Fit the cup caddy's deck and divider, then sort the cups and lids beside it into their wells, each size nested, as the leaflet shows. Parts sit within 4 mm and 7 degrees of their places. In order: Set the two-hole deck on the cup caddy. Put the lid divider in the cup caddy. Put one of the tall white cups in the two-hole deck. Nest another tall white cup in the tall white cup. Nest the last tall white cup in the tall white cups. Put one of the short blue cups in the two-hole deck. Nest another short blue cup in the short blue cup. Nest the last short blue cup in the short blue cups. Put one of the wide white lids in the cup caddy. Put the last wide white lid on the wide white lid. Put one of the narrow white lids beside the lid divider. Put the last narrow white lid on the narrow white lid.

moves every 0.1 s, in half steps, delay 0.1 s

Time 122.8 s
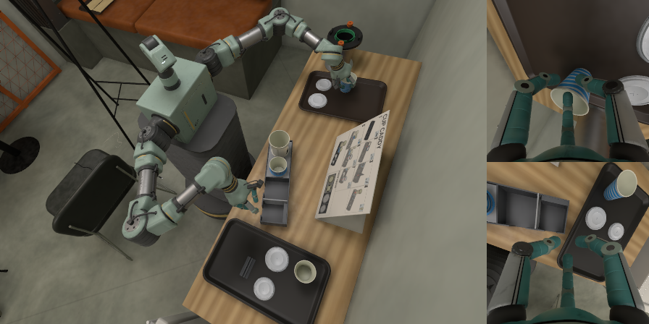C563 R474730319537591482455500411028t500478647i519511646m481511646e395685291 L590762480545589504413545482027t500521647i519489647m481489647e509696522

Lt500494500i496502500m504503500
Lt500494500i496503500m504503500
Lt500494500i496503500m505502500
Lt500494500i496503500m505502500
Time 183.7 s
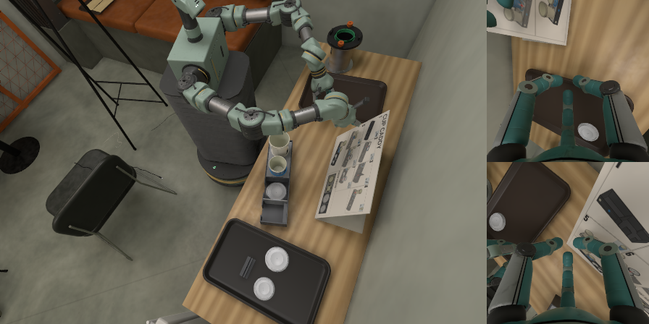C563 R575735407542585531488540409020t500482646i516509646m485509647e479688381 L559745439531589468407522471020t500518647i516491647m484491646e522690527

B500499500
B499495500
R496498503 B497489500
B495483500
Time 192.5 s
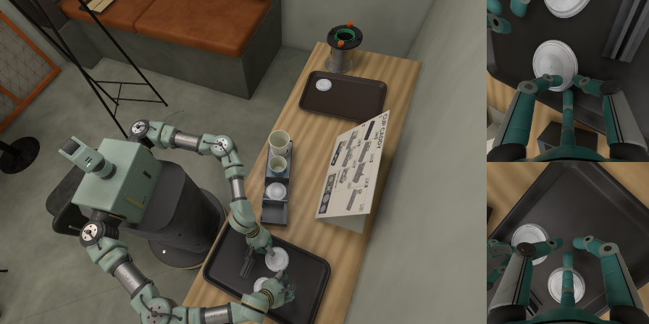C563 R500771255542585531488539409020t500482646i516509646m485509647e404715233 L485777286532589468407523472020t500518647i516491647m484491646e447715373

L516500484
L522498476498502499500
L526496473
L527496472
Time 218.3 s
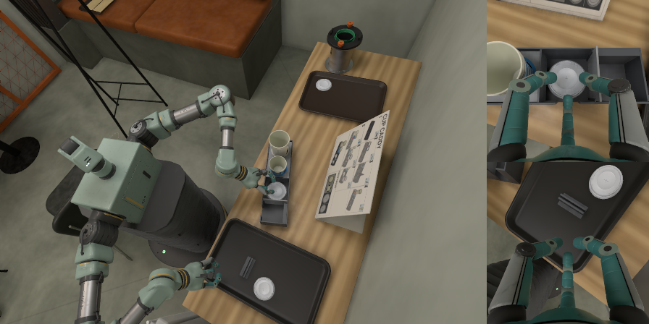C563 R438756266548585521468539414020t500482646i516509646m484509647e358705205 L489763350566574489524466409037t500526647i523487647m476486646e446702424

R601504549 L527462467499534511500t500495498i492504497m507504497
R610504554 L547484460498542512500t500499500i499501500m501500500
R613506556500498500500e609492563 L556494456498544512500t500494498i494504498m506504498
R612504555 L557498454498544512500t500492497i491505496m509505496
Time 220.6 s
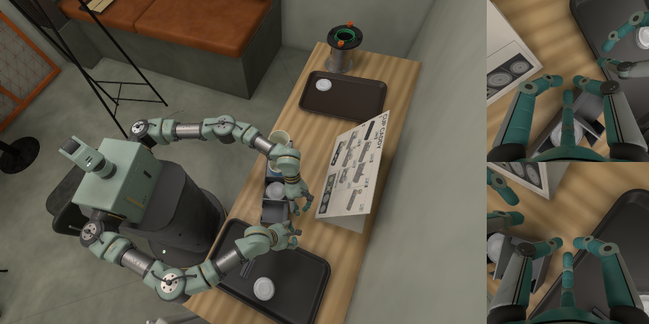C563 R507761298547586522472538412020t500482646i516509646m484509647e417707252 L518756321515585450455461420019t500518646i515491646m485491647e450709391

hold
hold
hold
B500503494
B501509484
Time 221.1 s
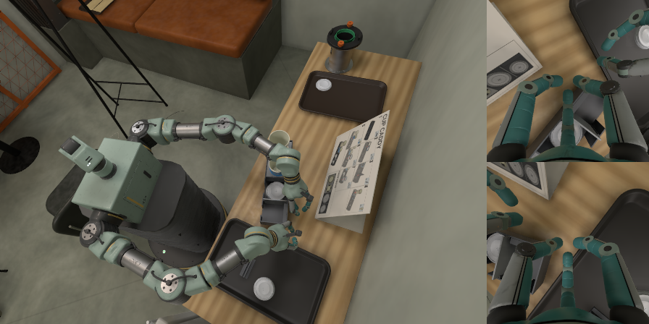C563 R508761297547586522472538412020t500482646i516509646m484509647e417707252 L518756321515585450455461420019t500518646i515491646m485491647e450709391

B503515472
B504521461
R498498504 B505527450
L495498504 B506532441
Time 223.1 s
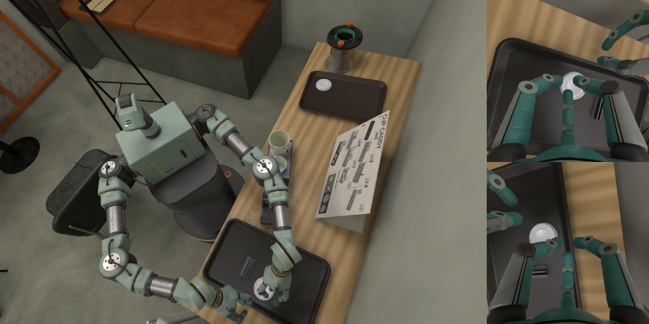C563 R463761237549586483418538457020t500482646i516509646m484509647e366707268 L487756247476585454412461474019t500518646i515491646m485491647e488709344

hold
hold
hold
R508500511500498500500 L504506514500498500500
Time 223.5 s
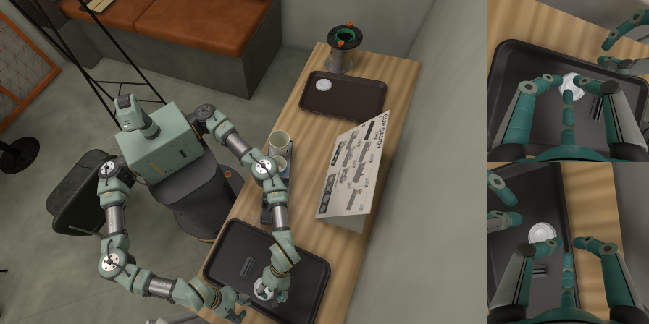C563 R463761236549586483418538457020t500482646i516509646m484509647e366707267 L487756247476585454412461474019t500518646i515491646m485491647e488709344

R514504519500496500500 L511516522
R525510530500494500500 L520530534500496500500
R529518534500494500500 L524540539500494500500
R527528531501494498500 L522546535500494500500
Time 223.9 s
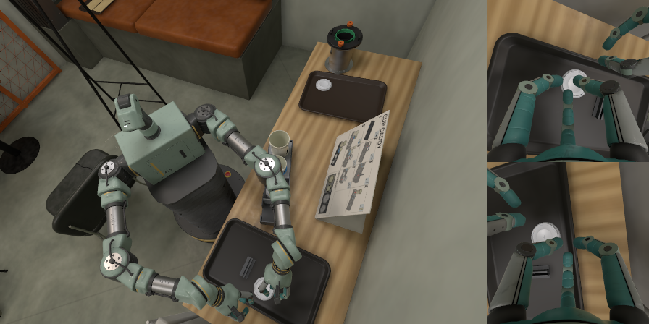C563 R465762239549586484419538456020t500482646i516509646m484509647e368708268 L489759249476585454412461473019t500518646i515491646m485491647e492710347

R517534523 L513548526500496500500
R507536513 L506544515
R501530507500498500500 L499536506
R499518502 L498522504
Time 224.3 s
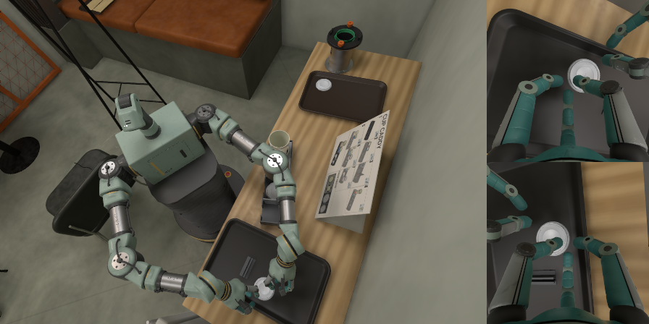C563 R469768243550586486420539454020t500482646i516509646m484509647e371712269 L492768254478585453413461471019t500518646i515491646m485491647e497715352

hold
hold
R496496503
hold
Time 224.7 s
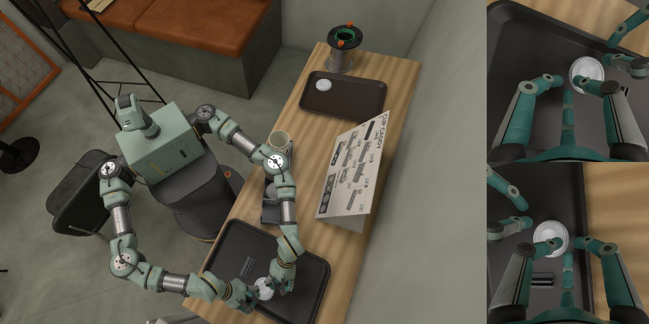C563 R470771243550586487421539453020t500482646i516509646m484509647e372714269 L493771254478585453413461471019t500518646i515491646m485491647e497717352

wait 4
L497496501
hold
hold
hold
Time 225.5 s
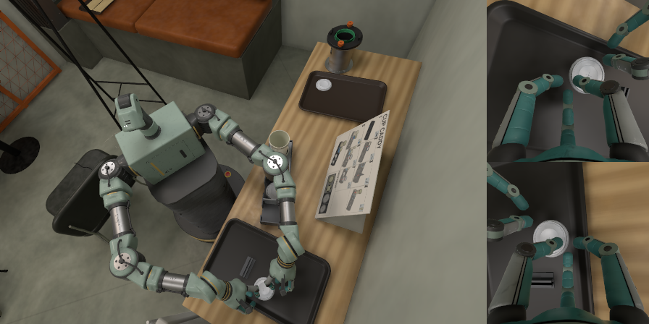C563 R469771243550586487421539453020t500482646i516509646m484509647e371714269 L493771254478585453413461471019t500518646i515491646m485491647e497717352

R496508503 L495508502
R496518503 L495520502
R497524501 L495526502
R499520502498502499500 L496522503
R499516502 L496514503
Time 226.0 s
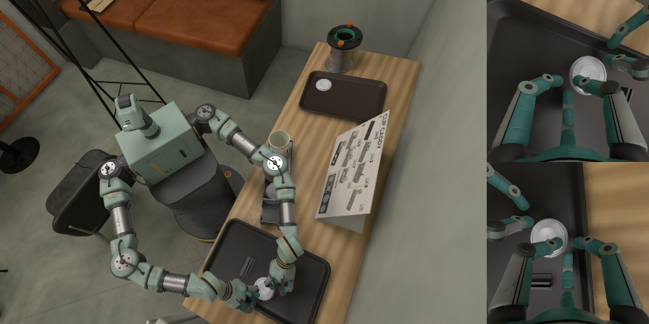C563 R469774243550586487421539453020t500482646i516509646m484509647e371716269 L492774254477585453413461471019t500518646i515491646m485491647e496720352

R498512504 L496510503
R499504502 L495504502
R503500504 L493500501
R508498507 L491498500
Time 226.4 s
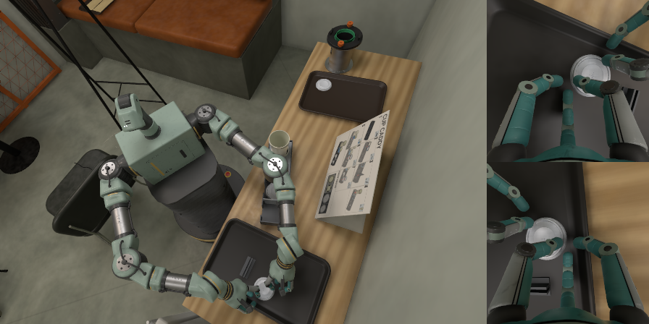C563 R469777243550585486420539454020t500482646i516509646m484509647e372717269 L492777253478585453413461471019t500518646i515491646m485491647e496721352

R510498510 L491498500
R510498510 L491498500
R508498507 L490498501
Lm499500500
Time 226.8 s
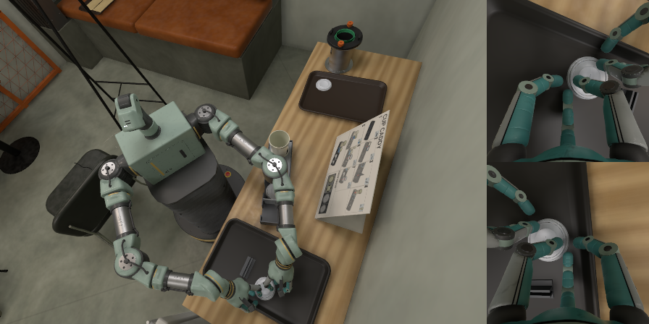C563 R471777244550585486420539454020t500482646i516509646m485510646e374717270 L491777253478585453413461471019t500518646i515491646m486491647e496721351

hold
Rm499497500 L496496500m497502500
R500496504
R500492504 L495492502m497503500
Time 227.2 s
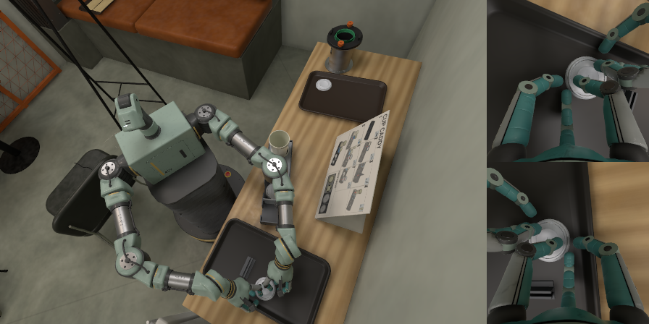C563 R472777244550585486420539453020t500482646i516509646m485511646e374717270 L490777253478585453413461470020t500518646i515491646m486489646e496721351

R500490504m498496500 L496490503
R500486504 L496488503m498505500
R500486504m498495500 L496488503
Rm499495500 L494490503
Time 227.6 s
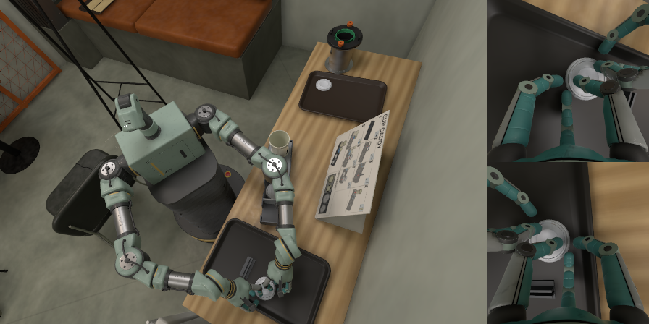C563 R472776244550585485420539453021t500482646i516509646m484511647e374716270 L490776253478585453413461471021t500518646i515491646m484488647e496720351

Rm499494499 Lm500506499
L495494502
Rm500493499 Lm501507499
hold
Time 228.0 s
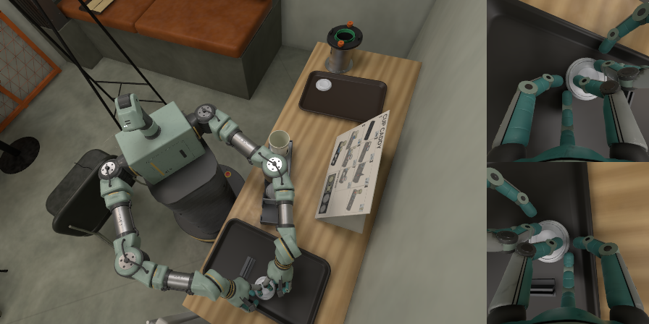C563 R472775244550585485420539453021t500482646i516509646m484511647e374716270 L490775253478585453413461470021t500518646i515491646m483489647e496720351

Rm500493499 Lm501507499
R499494506 L492494502m501508498
R495484509 L485484506
R491474513m500492499 L477474508
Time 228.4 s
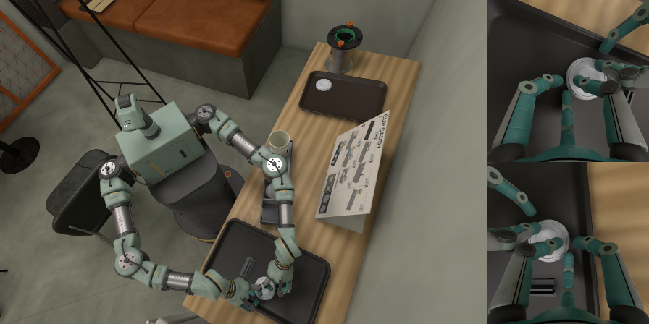C563 R472775244550585485420538453021t500482646i516509646m484510647e374716270 L491775253478586453413461470021t500518646i515491646m484489647e496719351

R483468518500496500500 L470466513499498502500
R477468521502494501500 L463468518501496503500m500508499
R470476522505490503500m500491498 L457478524504492505500
R465486526507488504500 L450488529506488506500m499509499
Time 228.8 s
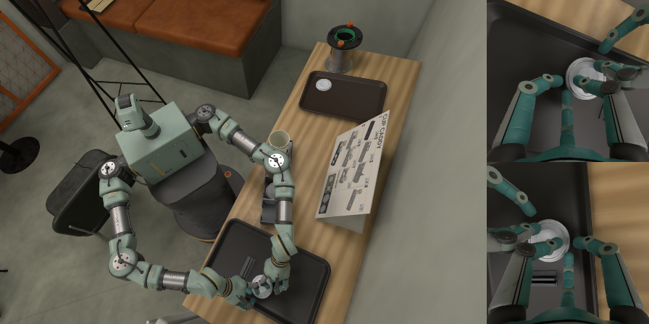C563 R468770246549586487421538452021t500482646i516509646m484511648e369712268 L486770256479586453413461469020t500518646i515491646m485489647e499715355

R460490528509484505500m501490497 L442494534507484508500
R455492532509480505500 L438496539507480508500m499510498
R448494536510478508500 L428496543508478511500
R444496540511476509500m500490498 L424498547508476511500
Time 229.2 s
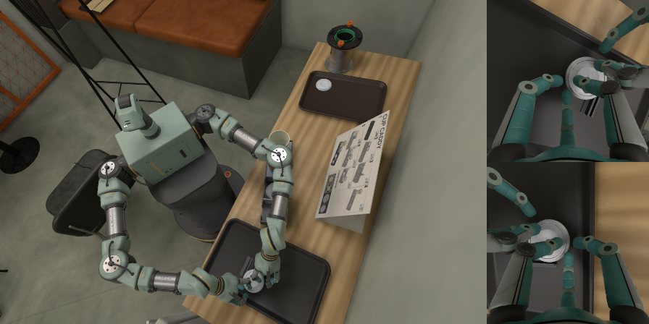C563 R460769251547588495425537446020t500482646i516509646m485510646e362710266 L478769262480587455419460458020t500518646i515491646m485489647e502713359

R443496542511474509500 L421498548509476512500m499511498
R443496542511474509500m499489498 L421498548509474512500
R443496542511474509500 L421496548509474512500
R445498543511474509500 L421496548509474512500m499512498
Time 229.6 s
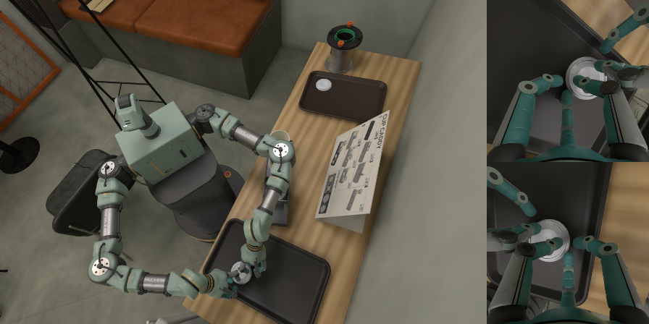C563 R449769257541591507432536437020t500482646i516509646m485510646e354709264 L465770271482588457429458443020t500518646i515491646m485489647e503711361

R445498543513474509500 L421496548509476512500
R447500542513474509500m499488498 L422498546509476512500
R453500540512474511500 L427500542509474512500
R459504537512474511500 L436500538508474511500m499513498
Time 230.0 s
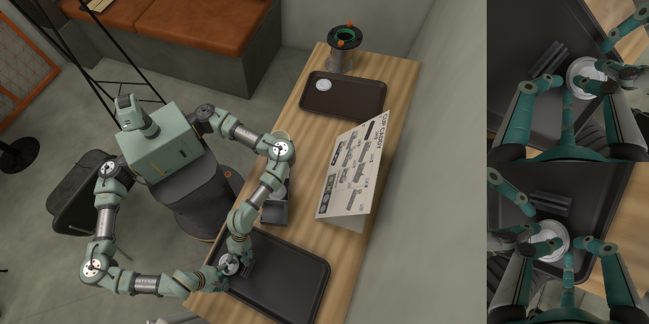C563 R439769264533592520440537429020t500482646i516509646m485510646e349709263 L452770280482590460442458431021t500518646i515491646m484490647e503710360

R468506533511474509500m498488499 L446502532509476509500
R475508529511476509500m498487499 L453502527509478509500m500513497
R479506525510480508500 L462502520507480508500m501513497
R483506523510484508500m498487498 L466502516505482507500
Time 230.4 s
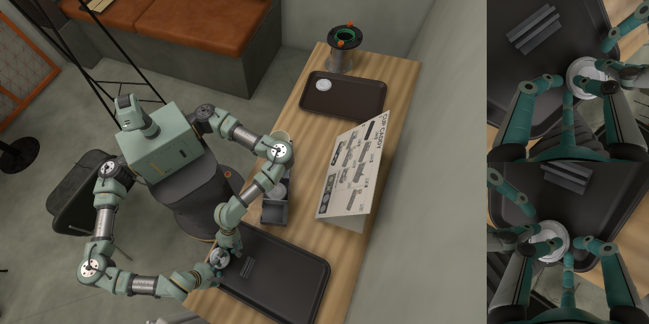C563 R433770268525593528448538423020t500482646i516509646m485510647e349709263 L444771286483591463453459421021t500518646i515491646m483490647e502710359

R486506522509486505500 L472502514503486506500m501513497
R487508523507490504500 L475504512502488505500
R487512520m498487497 L477508508m501514496
R487514516504498502500m498486497 L483510506
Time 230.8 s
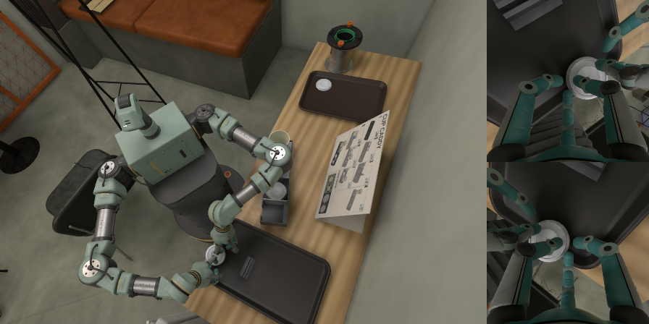C563 R430772270519592534454539420020t500482646i516509646m485510647e349709263 L439772289483592465462461416021t500518646i515491646m484490647e500711357

R489510508 L491506509
R491502500 L499500511
R490496492m498488498 L505496516m501512497
R489492487m499491498 L506492519498498499500t500506500i506497500m495506498
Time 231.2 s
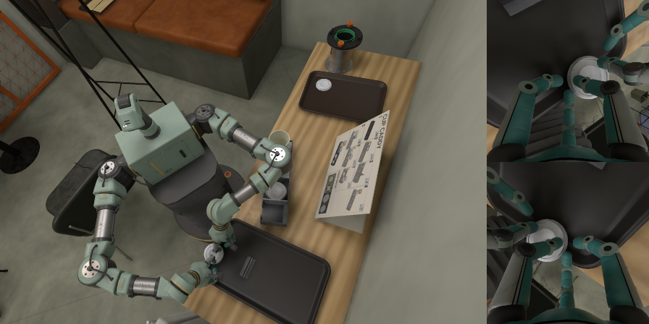C563 R427774270518592535455539420019t500482646i516509646m484506646e348710263 L437774291483592465464461415019t500518646i515491646m484494646e501712357

R486482481500500500500m498492498 L499486518498496495500t500512500i511494500m487500499
R480468473499500497500m501500500 L489478517497492489500m487492501
R471454461494500490500m501507502 L478470520496486482500m492487502
R465444456490500481500m501509502 L469466519496482475500m497489502
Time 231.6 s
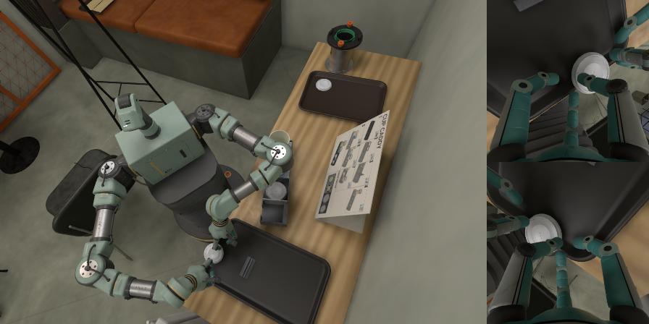C563 R425771267518592535455540420020t500482646i516509646m482496644e346709263 L437772294487592463464461415037t500528647i523487646m475498644e501710358

R464442457486500472500m502510501 L460470515494478469500t500501500m501491502
R467448464484500466500 L456480505494476465500
R473456471483500465500 L455490496495474463500
R477462476485500469500 L454496488495474463500
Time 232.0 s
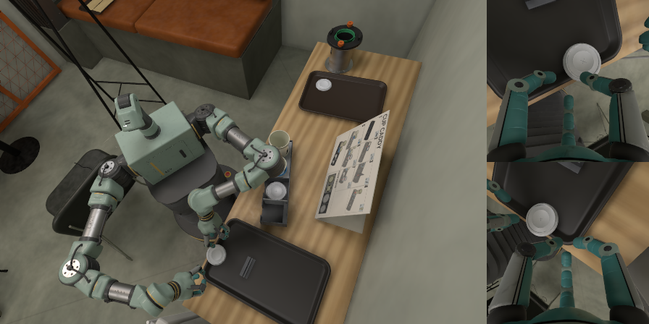C563 R419762259532590528461540417019t500482646i516509646m484508646e333706263 L431767297508591460469464412044t500530647i526485646m473485647e490699348

R483470481487500477500 L454502484493476462500
R491480488493500484500 L458506481492476464500
R497488496 L464512478493478467500
R499494502 L474514477495480472500
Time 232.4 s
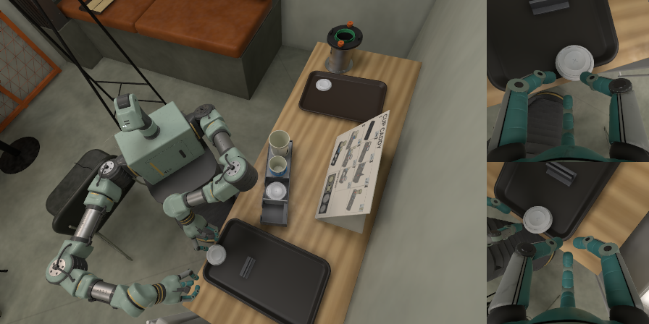C563 R416756254546586521467539414020t500482646i516509646m485509646e322708264 L424768293535585460475467409045t500530647i526485646m474485647e466691334

L482514479497486480500
L489512483498492487500
L495506493498496492500
hold
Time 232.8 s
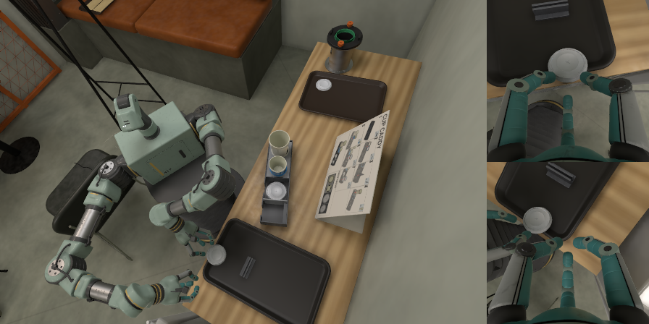C563 R416756254547586521468539414020t500482646i516509646m485509646e321708264 L420770289551577462480468407045t500530647i526485646m474485647e450691328

hold
hold
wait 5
R503498504 L504498502
L504500502
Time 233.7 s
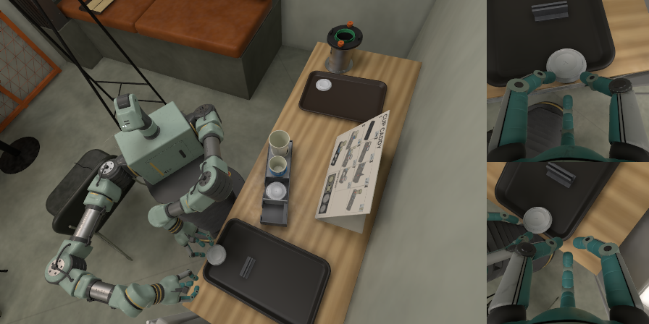C563 R416756254547586521468539414020t500482646i516509646m485509646e321708264 L420771289552576462480468408045t500530647i526485646m474485647e448691327

L504500502
R503496504
hold
hold
L510500499
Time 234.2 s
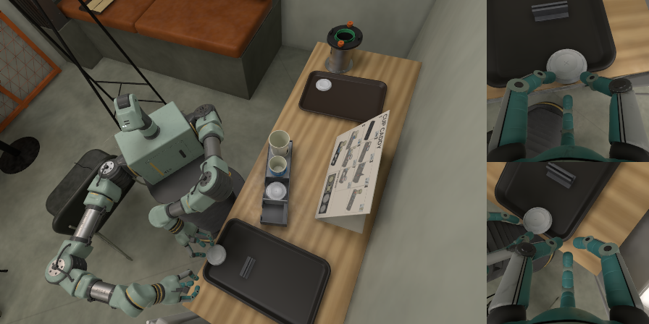C563 R416756254547586521468539414020t500482646i516509646m485509646e322708264 L421771289552576462480468408045t500530647i526485646m474485647e449691327

L520504493501500503500
L527506488
L528506486
L526504487500502500500
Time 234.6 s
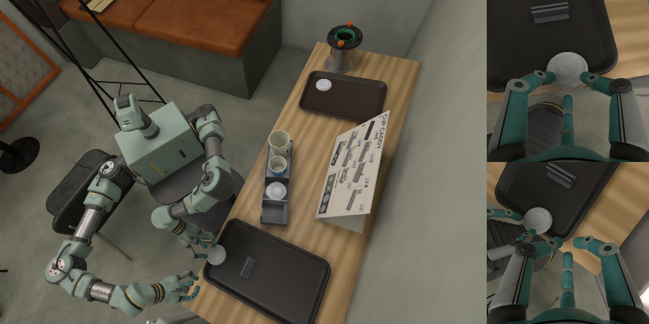C563 R416756254547586521468539414020t500482646i516509646m485509646e322708264 L423772287552577462480468407045t500530647i526485646m474485647e451692328

L522502489
L515492494
L507484499t500496500i497502500m504503500
L502476501t500488500i490506500m511506500
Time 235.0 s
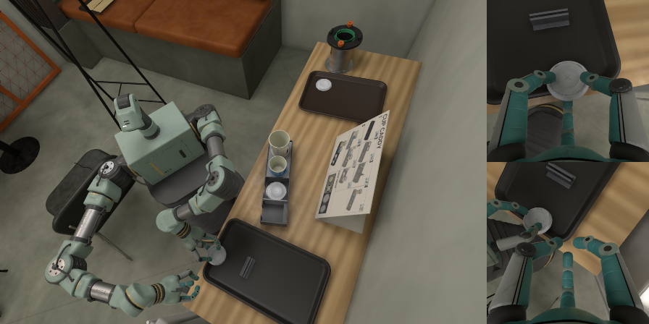C563 R417756254547586521468539414020t500482646i516509646m485509646e322708264 L427772284551577462479468408044t500530647i526485646m474485647e455692329

L501478503t500488500m511506500
L503480499m504503499
L505486498t500496498i495503498m506504497
L506488497t500497500i497501500m503502500
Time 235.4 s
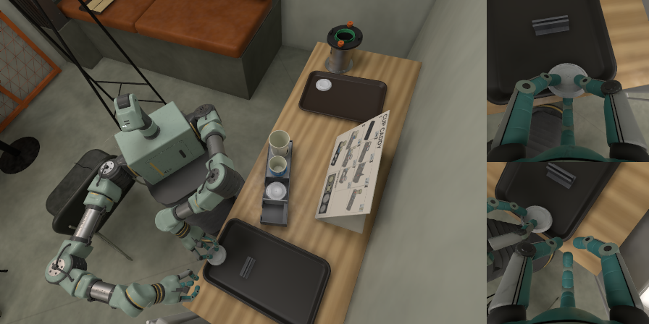C563 R416756254547586521468539414020t500482646i516509646m485509646e322708264 L428769284551577462479468408023t500519647i517490647m483490647e455690330

L507488499t500498499i497501499m504502499
L505488498t500495498i493504497m507504497
L504490500t500500501i499501501m500500501
L504492500t500499500i498502499m502501499
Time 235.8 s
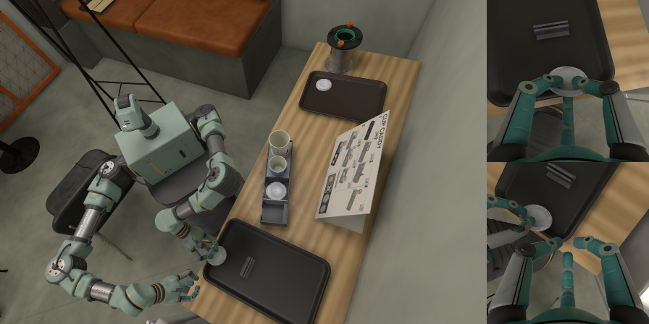C563 R417756254547586521468539414020t500482646i516509646m485509646e322708264 L429767283551577462479468408014t500515645i513492645m487493645e456689330

Lt500496498i495503497m506503497
Lt500501501i501499501m499499501
Li503498502m497498502
Lt500499502i505497503
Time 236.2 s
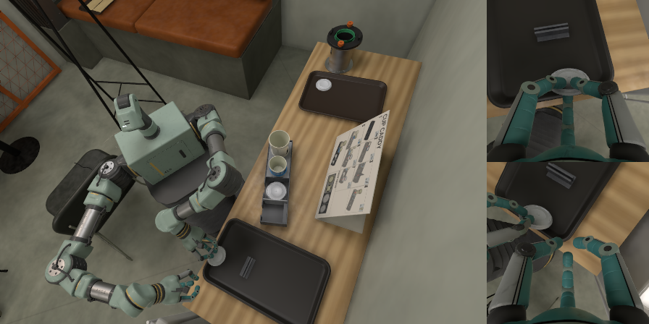C563 R417756254547586521468539414020t500482646i516509646m485509646e322708264 L429767283551577462479468408009t500513645i510495644m490494644e456689331

Lt500496500i503498501
Lt500495500
Lt500495500
Lt500495500
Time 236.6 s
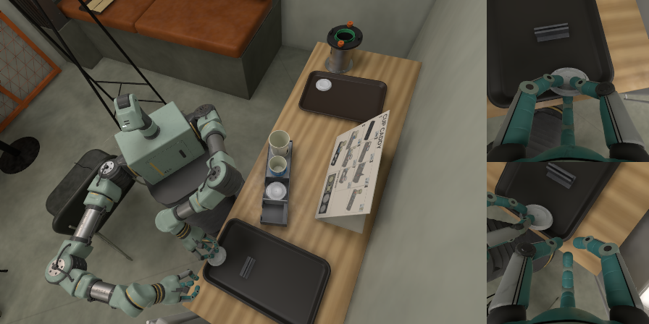C563 R417756254547586521468539414020t500482646i516509646m485509646e322708264 L429767283551577462479468408014t500512646i515492647m486492646e456689331

Lt500495500
hold
Lt500497498i494503498m506504498
Lt500493495i488507494m512507494
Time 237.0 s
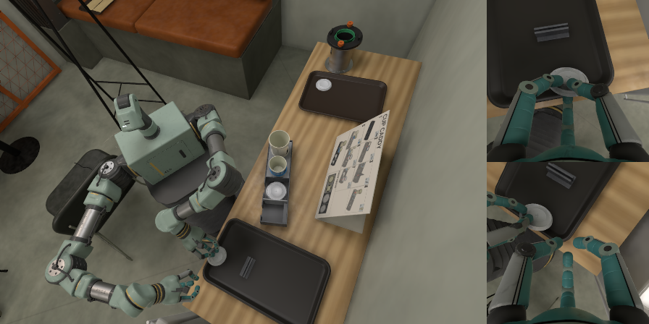C563 R417756254547586521468539414020t500482646i516509646m485509646e322708264 L429767283551577462479468408010t500506647i515491646m486492647e456689331

Lt500491494i485508492m515509492
Li490506494m512508493
hold
hold
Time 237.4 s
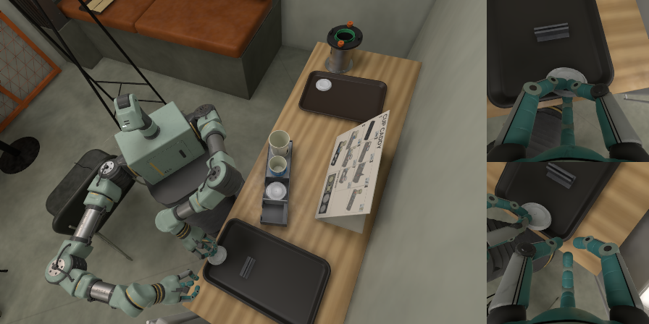C563 R417756254547586521468539414020t500482646i516509646m485509646e322708264 L429767283551577462479468408002t500505645i508496643m489493646e456689331

L502498501
Lt500493496
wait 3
L501480503
L503464504
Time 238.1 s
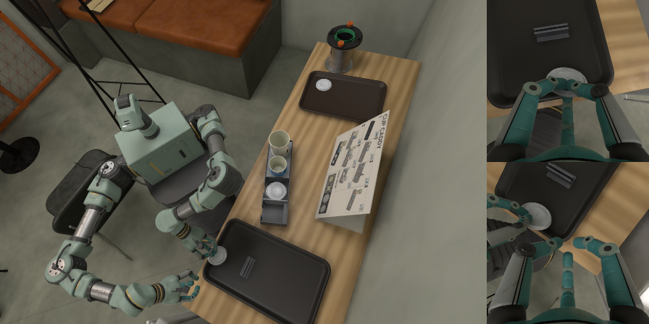C563 R417756254547586521468539414020t500482646i516509646m485509646e322708264 L429767283551577462479468408002t500505645i508496643m489493646e456689331

L512448511500498500500
L526448523500494500500
L552456542500488500500m511509493
L575470559500484500500
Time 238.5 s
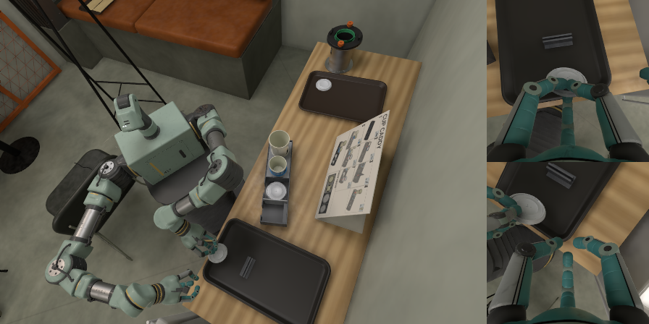C563 R416756254547586521468539414020t500482646i516509646m485509646e322708264 L432759285552577463481468407002t500505645i508496643m489493646e458683333

L593478572500482500500
L600480576500480500500
L602478579498478499500
L602478579498478499500
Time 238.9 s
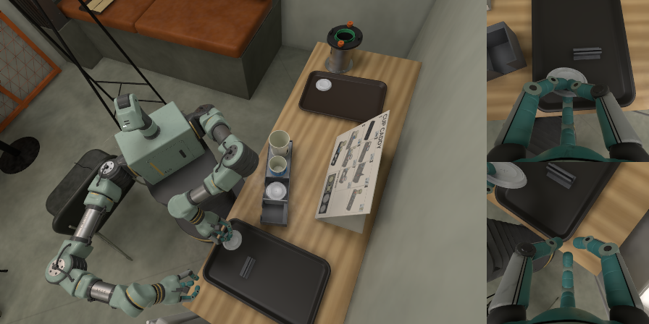C563 R417756254547586521468539414020t500482646i516509646m485509646e322708264 L452754299556577470493468406002t500505645i508496643m489493646e474677345

L602478579500478500500
L602478579500478500500
L601480578500478500500
L599480577500480500500
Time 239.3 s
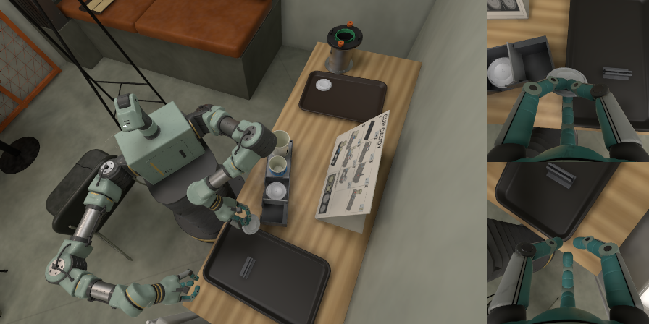C563 R417756254547586521468539414020t500482646i516509646m485509646e322708264 L470751313560577477506467406002t500505645i508496643m489493646e489674360

L589484570500482500500t501493497i492504496m511510493
L576490560501484498500
L553504541501488498500
L530516524
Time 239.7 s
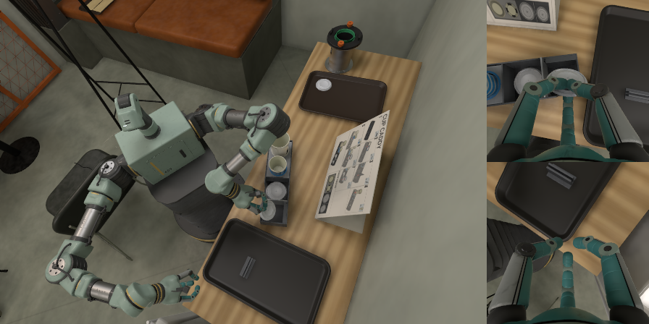C563 R417756255547586521468539414020t500482646i516509646m485509646e322708264 L485749324562577483516467407002t500505646i508496644m489494646e498673374

L510516510
L503508504
hold
hold
